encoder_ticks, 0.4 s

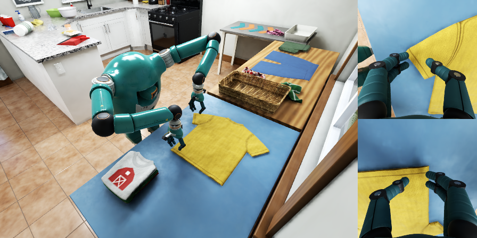R joints 110 57 -82 106 91 -81 -106, 485 -110 825, 0 -1 -100, -100 1 0, 34, tips 0 -26 145, 12 25 146, -12 25 146. L joints 132 77 -115 134 -88 62 78, 383 202 828, 1 0 -100, 100 0 1, 34, tips 0 26 145, 12 -25 146, -12 -25 146. Torso joints 387. Base. Camera 935 -544 1574, -52 54 -66, 74 68 -3
3296,2694,1112,3258,3089,1131,841,34,0,-26,145,12,25,146,-12,25,146,3550,2929,743,3567,1050,2749,2934,34,0,26,145,12,-25,146,-12,-25,146,387,0,0,2048

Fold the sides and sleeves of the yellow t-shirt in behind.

3282,2688,1106,3268,3071,1141,855,26,0,-21,144,12,21,146,-12,21,146,3526,2916,738,3566,1021,2734,2950,26,0,21,144,12,-21,146,-12,-21,146,387,0,0,2048
